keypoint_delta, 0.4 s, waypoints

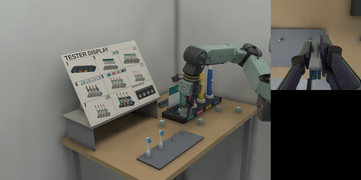R 187 482 1140, -14 98 12, 68 1 74, 14. Base. Camera 1442, -1 31 95, 100 4 0

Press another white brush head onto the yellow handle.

R579439615511500511493500491
